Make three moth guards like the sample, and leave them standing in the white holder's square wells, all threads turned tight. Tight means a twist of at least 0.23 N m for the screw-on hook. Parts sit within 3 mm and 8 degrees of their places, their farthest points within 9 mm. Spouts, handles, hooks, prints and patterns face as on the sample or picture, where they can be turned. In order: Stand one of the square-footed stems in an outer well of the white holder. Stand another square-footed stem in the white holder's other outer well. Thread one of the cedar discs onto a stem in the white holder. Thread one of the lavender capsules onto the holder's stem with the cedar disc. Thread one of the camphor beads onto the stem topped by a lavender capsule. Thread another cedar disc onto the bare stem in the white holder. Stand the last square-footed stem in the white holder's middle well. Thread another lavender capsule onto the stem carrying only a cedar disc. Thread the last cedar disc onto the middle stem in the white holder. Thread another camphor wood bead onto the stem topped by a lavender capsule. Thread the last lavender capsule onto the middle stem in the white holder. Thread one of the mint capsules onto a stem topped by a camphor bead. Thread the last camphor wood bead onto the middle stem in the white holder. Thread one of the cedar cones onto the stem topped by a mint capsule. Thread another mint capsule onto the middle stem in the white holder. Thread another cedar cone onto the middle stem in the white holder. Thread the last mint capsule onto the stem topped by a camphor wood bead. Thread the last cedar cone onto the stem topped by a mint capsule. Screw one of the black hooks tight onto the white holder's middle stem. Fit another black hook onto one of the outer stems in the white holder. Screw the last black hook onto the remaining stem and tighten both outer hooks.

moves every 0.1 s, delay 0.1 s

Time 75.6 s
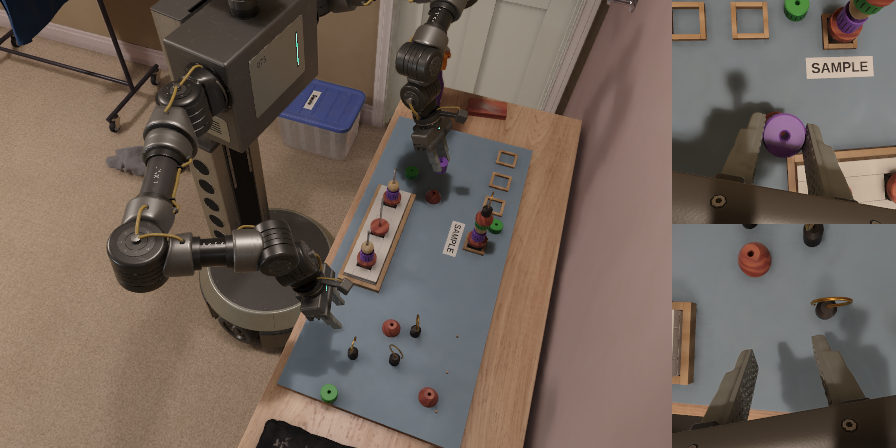C553 R500780388542591494486500401047e412704382 L563765488534591475441500419032e567675552

R496510458500506500500 L459481469e467475460
R495511459500506500500 L458482470
R496511459499506500500 L456484471
R496510461499505500500 L456486472e459479465
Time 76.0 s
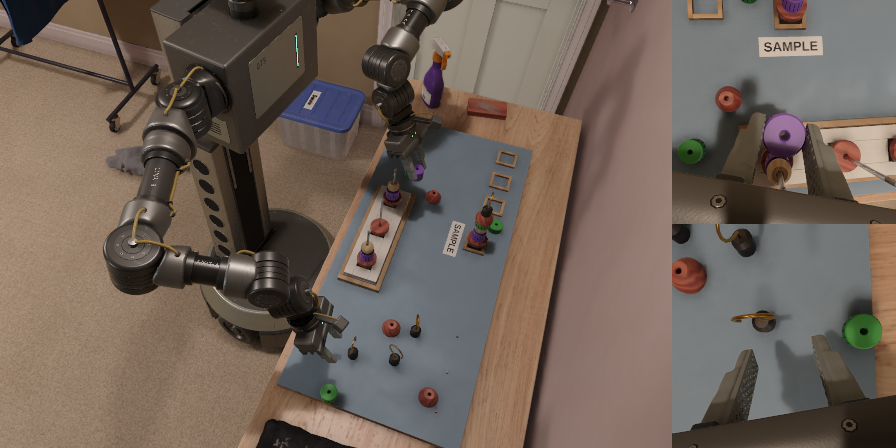C553 R498785370541591491477501403047e411707382 L545757475534591475441500420032e554667535

R496509465499504500500 L456489473e457479467
R495507470500504499500 L458490476e461487471
R496505478 L464494481
R497503485 L475497487
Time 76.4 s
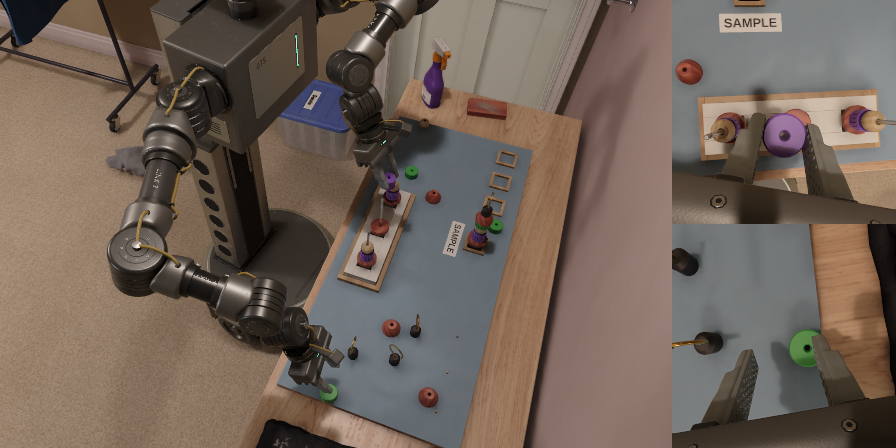C553 R496788357541591489472501404047e411708382 L527754465534591475441501419032e538661523

R500502491 L485500493
R500501495 L492501496
L496501498
hold
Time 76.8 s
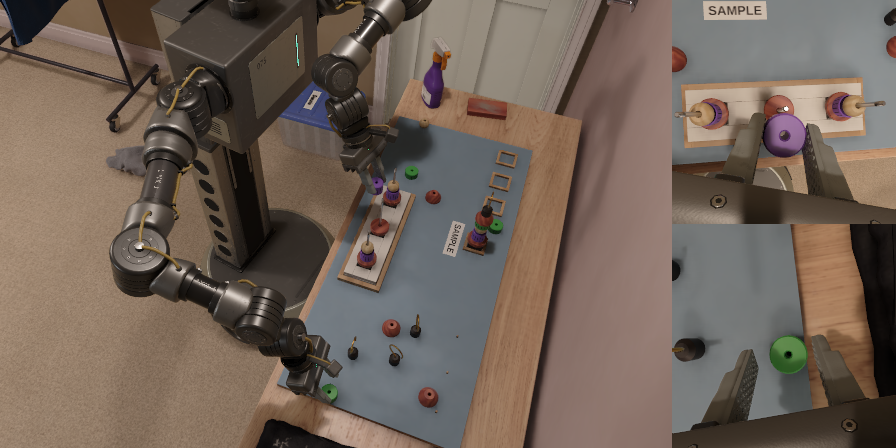C553 R496789354541590489472501404047e412708382 L523754463534591475441500419032e534661520

R500500500
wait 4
R500499501
hold
hold
hold
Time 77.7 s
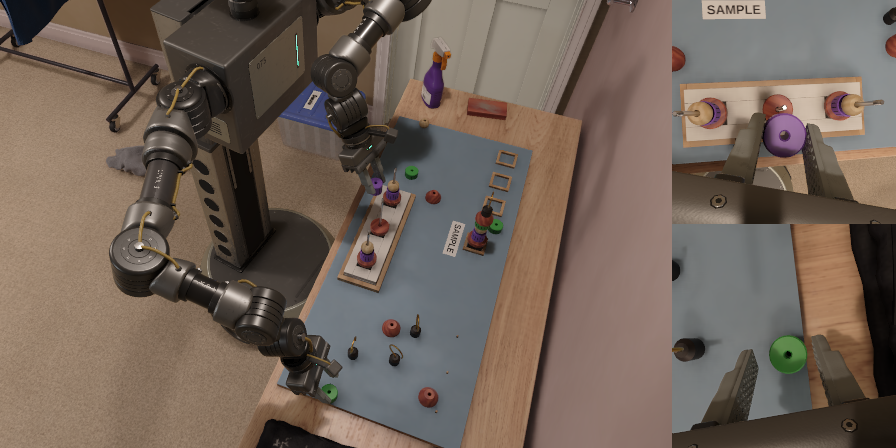C553 R496789354541590489472501404047e412708382 L523754463534591475441500420032e534661520

L503500498
L506500496
L509502494
R501501500 L511503493
R500503501 L509504495
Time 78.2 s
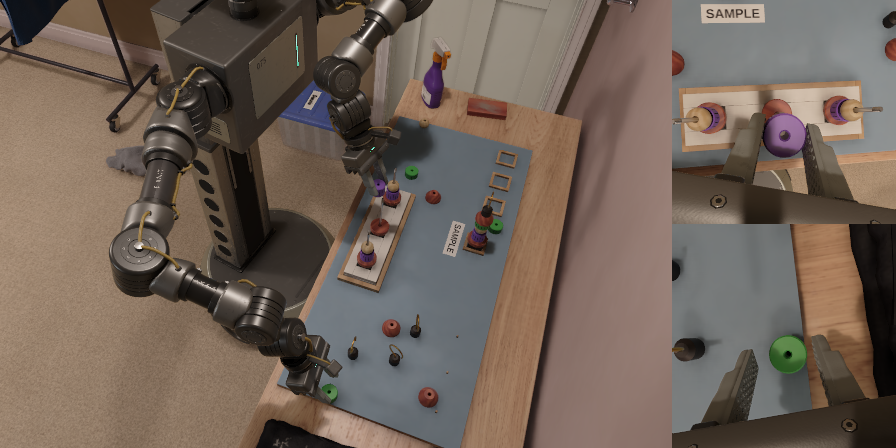C553 R496789354541590489472501404047e412708382 L526754461534591475441500420032e535663520

R500504501 L505504497
R499505500 L502504499
R500506500 L500504500
R500508501 L500505500
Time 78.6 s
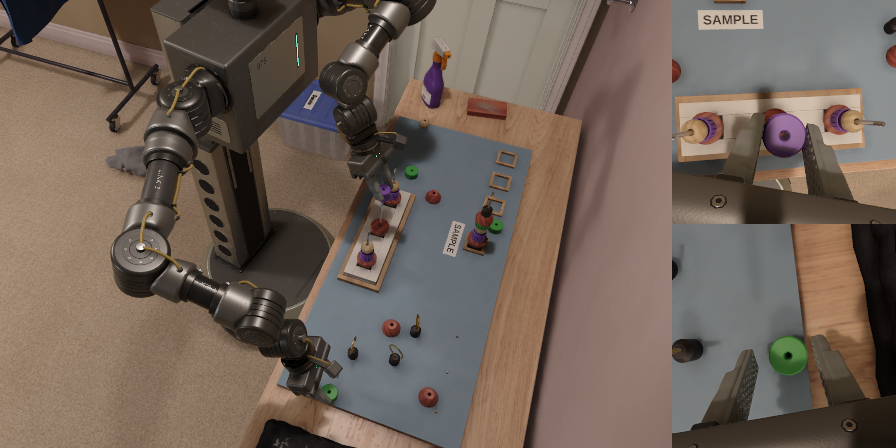C553 R496790354541590489472501404047e412709382 L528756459534591475441500420032e536664520

R500508501 L500507500
R500509500 L500511500
R500509500 L500516501
R500508500 L500525501
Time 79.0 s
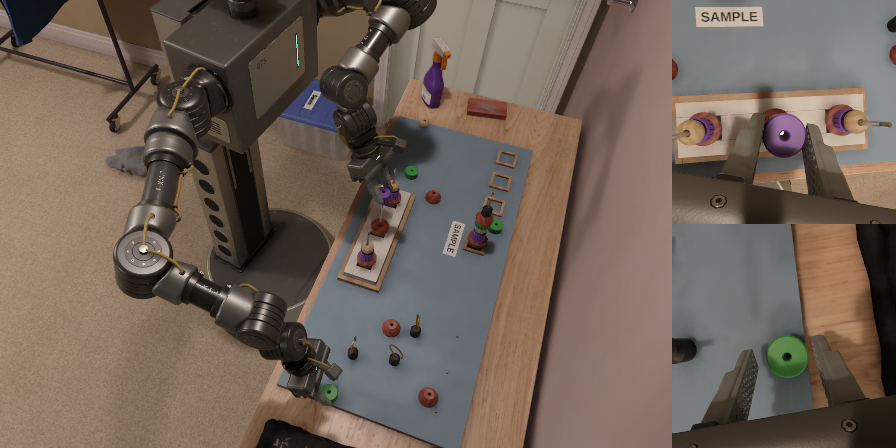C553 R496794354541591489473501404047e413711382 L528760459534591475441500420032e536668518

R500505500 L499535500
R500504500 L500541500
R500504500 L500540500
R500504500 L500534500
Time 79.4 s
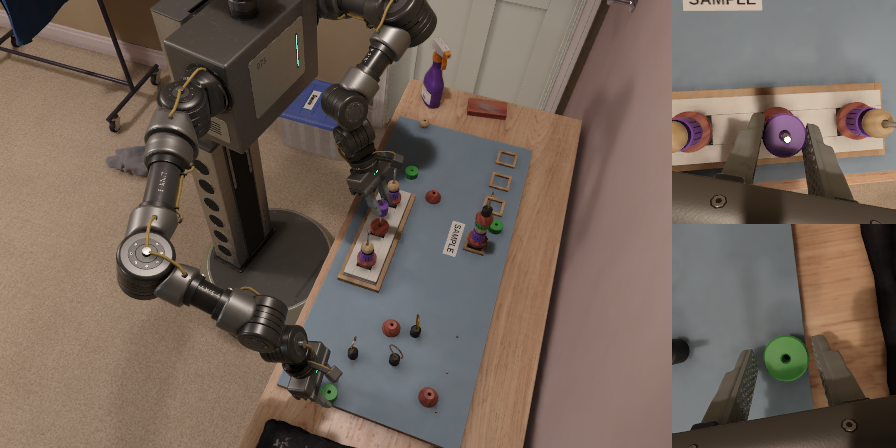C553 R496797354541590489472501404047e413712382 L528775459534591475441500419032e537679514

L500526501e505527495
L500515501e505519498
R500500501500500500485 L500507501500500500513e502509499
R500501501 L500501501e501503500
